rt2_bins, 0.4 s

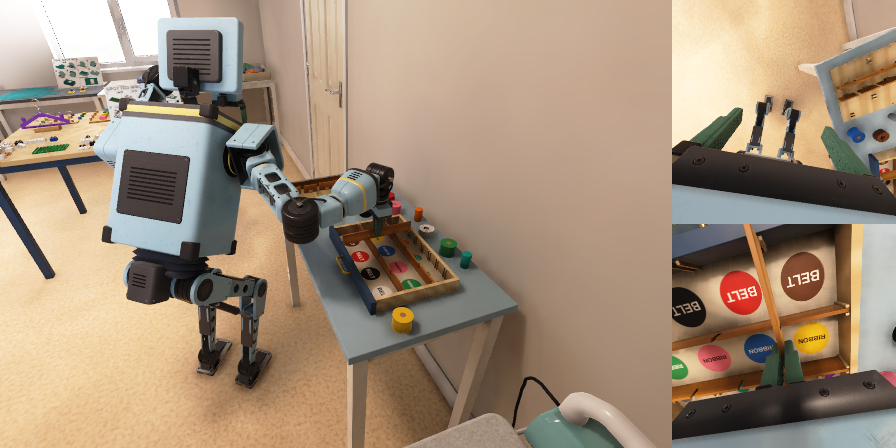R 123 -647 53, 0 -1 -100, 82 58 0, 4. L 366 16 303, 0 0 -100, 0 -100 0, 110. Base. Camera -846 -826 720, 80 27 -54, 31 -95 -2

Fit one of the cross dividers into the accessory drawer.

0 129 128 111 128 128 128 255 128 128 128 128 128 128 0 128 128 128
